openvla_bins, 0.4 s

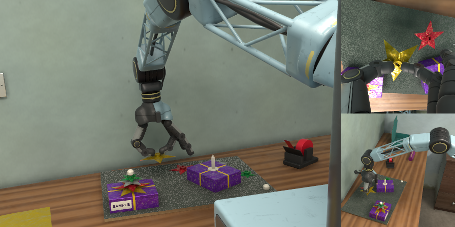R -42 129 1242, 10 96 25, 95 -17 27, 12, tips 0 -20 158, 30 101 174, 0 15 160, -30 101 174. Camera 509, -5 -97 -23

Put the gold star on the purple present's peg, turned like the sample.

142 121 123 125 70 114 0 128 128 128 128 128 128 128 128 128 128 128 128
